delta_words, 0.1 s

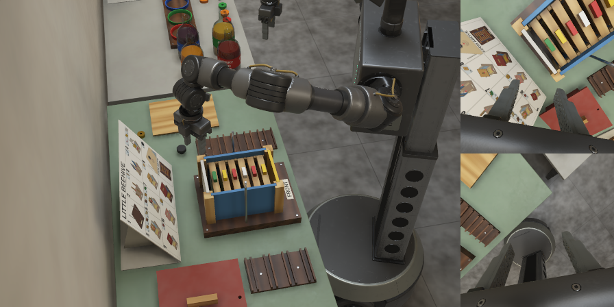R 103 1293 1825, 0 100 0, 34 0 94, 70. L -147 1294 1240, 0 100 0, 75 0 -66, 50. Base. Camera 2382, -2 73 68, 100 3 0

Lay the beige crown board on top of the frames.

R right 0 L right 0 B502500504
